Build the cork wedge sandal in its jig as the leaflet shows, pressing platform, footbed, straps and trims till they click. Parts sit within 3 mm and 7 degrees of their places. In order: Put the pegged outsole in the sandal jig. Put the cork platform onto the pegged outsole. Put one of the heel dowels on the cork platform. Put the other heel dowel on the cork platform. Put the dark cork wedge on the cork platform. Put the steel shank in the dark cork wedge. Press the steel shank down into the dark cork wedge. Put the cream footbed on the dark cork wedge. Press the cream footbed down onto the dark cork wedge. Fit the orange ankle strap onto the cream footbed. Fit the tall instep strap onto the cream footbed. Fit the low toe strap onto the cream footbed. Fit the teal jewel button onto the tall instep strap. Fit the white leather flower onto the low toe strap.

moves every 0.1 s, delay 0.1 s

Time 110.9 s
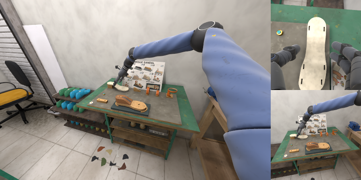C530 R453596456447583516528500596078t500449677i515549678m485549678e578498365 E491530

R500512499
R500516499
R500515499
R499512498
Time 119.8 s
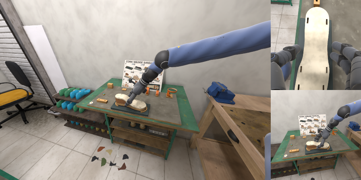C530 R488597384449584517530498595078t500449676i515550678m485550678e632491337 E491530

R499487499
R499485499
R499487499
hold
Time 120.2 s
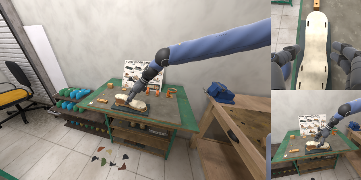C530 R488592384449584518530498595078t500449676i515550678m485550678e632488335 E491530

R499497499
hold
hold
R500495497t500504500i500496500m500496500
R501492495t500512500i500488500m500488500
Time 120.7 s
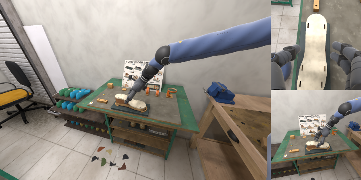C530 R488591384449584517530498595078t500449676i515550678m485550678e632488334 E491530

R504492491t500512500i500488500m500488500
R506494488t500512500i500488500m500488500
R507497486499499501500t500512500i500488500m500488500
R507501486t500512500i500488500m500488500
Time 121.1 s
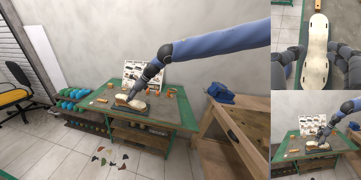C530 R490589380449584517530498595052t500462676i515537678m485537678e636488331 E491530

R505505489t500512500i500488500m500488500
R503507492500500501500t500503499i500497499m500498499e507506497
R501507494t500512496i500490497m500491497e506505498
R500505497t500502500i500498500m500499500e503506501
